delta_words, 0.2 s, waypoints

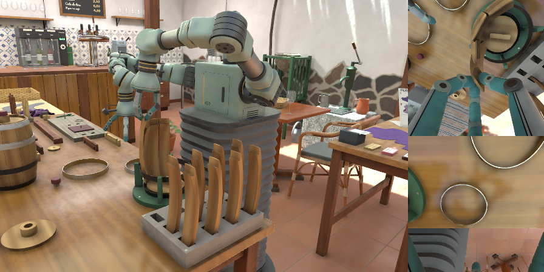R -315 396 1252, 1 100 0, -18 0 98, 142, tips 0 -108 127, 96 55 129, -95 55 129. L -202 251 1015, -13 99 -2, 97 13 18, 4, tips 0 14 147, 5 -6 144, -5 -6 144. Base. Camera 545, 1 30 95, 100 -3 0

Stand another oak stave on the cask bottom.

R away 1 tipnear 1 close 1t500499499i500500500m499500499 L right 3 down 32 tipaway 0 open 9t500476487i481514484m520514484 B500500500
